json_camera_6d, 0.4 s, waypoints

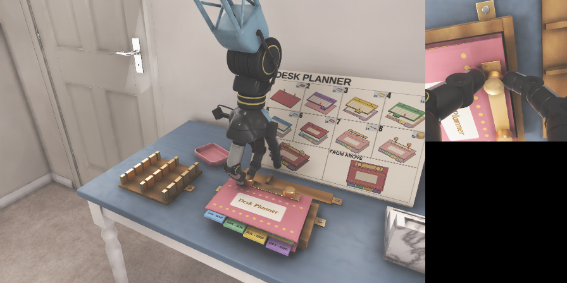R 84 79 664, 1 89 46, 66 -35 66, 19, tips 0 -25 175, 30 103 174, 0 18 178, -30 97 176. Base. Camera 450, -2 -89 -46
{"arm": {"position": [0.084, 0.079, 0.664], "rotation": [-0.749, -0.300, 0.590, 0.662, -0.351, 0.662], "gripper": 0.019, "thumb": [0.000, -0.025, 0.175], "index": [0.030, 0.103, 0.174], "middle": [0.000, 0.018, 0.178], "ring": [-0.030, 0.097, 0.176]}, "base": [0.000, 0.000, 0.000]}

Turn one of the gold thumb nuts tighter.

{"arm": {"position": [0.088, 0.080, 0.661], "rotation": [-0.912, -0.176, 0.369, 0.409, -0.421, 0.809], "gripper": 0.027, "thumb": [0.000, -0.029, 0.175], "index": [0.030, 0.110, 0.169], "middle": [0.000, 0.025, 0.178], "ring": [-0.030, 0.106, 0.171]}, "base": [0.000, 0.000, -0.001]}
